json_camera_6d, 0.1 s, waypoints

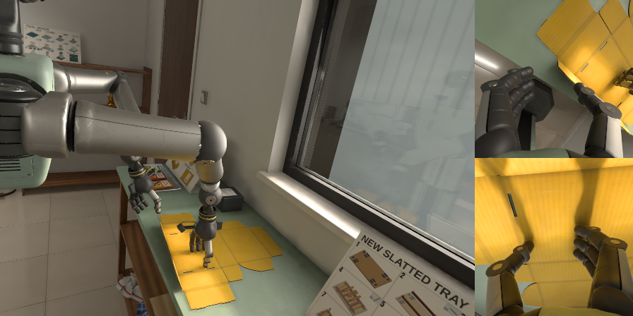R -123 339 1013, -15 94 32, -41 -35 84, 66, tips 0 -43 145, 23 41 146, 0 41 147, -23 41 147. L -341 195 1124, 15 90 42, 88 7 -47, 66, tips 0 43 145, 23 -41 147, 0 -41 147, -23 -41 147. Base. Camera 669, 15 -94 -31
{"right": {"position": [-0.123, 0.339, 1.013], "rotation": [-0.901, 0.003, -0.433, -0.406, -0.351, 0.844], "gripper": 0.066, "thumb": [0.000, -0.043, 0.145], "index": [0.023, 0.041, 0.146], "middle": [0.000, 0.041, 0.147], "ring": [-0.023, 0.041, 0.147]}, "left": {"position": [-0.341, 0.195, 1.124], "rotation": [0.449, -0.437, 0.779, 0.881, 0.074, -0.467], "gripper": 0.066, "thumb": [0.000, 0.043, 0.145], "index": [0.023, -0.041, 0.147], "middle": [0.000, -0.041, 0.147], "ring": [-0.023, -0.041, 0.147]}, "base": [0.000, 0.000, 0.000]}

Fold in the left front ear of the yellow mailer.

{"right": {"position": [-0.128, 0.354, 1.016], "rotation": [-0.893, 0.009, -0.450, -0.425, -0.348, 0.836], "gripper": 0.069, "thumb": [0.000, -0.042, 0.145], "index": [0.023, 0.048, 0.148], "middle": [0.000, 0.044, 0.147], "ring": [-0.023, 0.040, 0.147]}, "left": {"position": [-0.355, 0.197, 1.137], "rotation": [0.606, -0.381, 0.699, 0.789, 0.174, -0.589], "gripper": 0.065, "thumb": [0.000, 0.043, 0.145], "index": [0.023, -0.041, 0.147], "middle": [0.000, -0.041, 0.147], "ring": [-0.023, -0.040, 0.147]}, "base": [0.000, 0.000, -0.001]}
